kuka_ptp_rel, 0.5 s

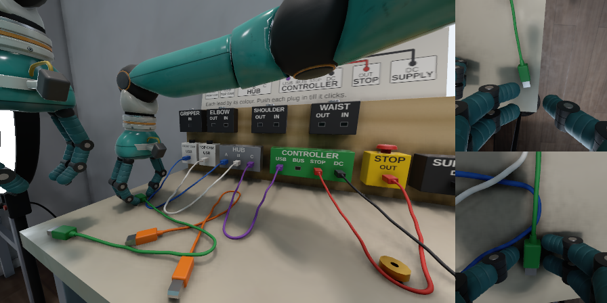R joints 118 5 -79 50 90 -79 -77, 516 197 17, 5 10 -99, -84 54 2, 21, tips 0 -20 145, 12 18 146, -12 19 147. L joints 110 90 -74 136 97 -88 48, 386 253 103, 7 9 -99, -91 41 -3, 21, tips 0 20 145, 12 -19 146, -12 -18 147. Torso joints 387. Base. Head 0 9. Camera 188 0 169, 99 0 -16, 0 -100 0

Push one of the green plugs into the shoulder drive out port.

R: PTP_REL {A1 -0.18, A2 0.72, A3 -0.04, A4 1.54, A5 -0.17, A6 0.15, A7 0.38}
R: SET_thumb({thumb_x 0.0, thumb_y 1.1, thumb_z 0.1})
R: SET_index({index_x 0.0, index_y -0.2, index_z 1.1})
L: GRIP(21.6)
